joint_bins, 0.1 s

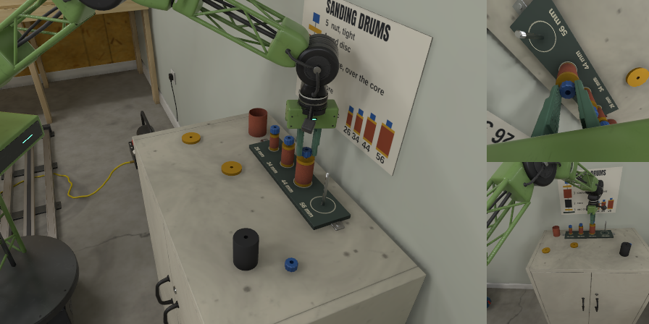R joints 0 52 63 0 65 -101, 1067 5 97, 0 0 -100, -98 -20 0, 25. Torso joints 618. Base. Camera 1049 -810 656, -13 80 -59, 98 17 1

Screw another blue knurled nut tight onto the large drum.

128 128 129 128 127 159 37 128 128 128 128
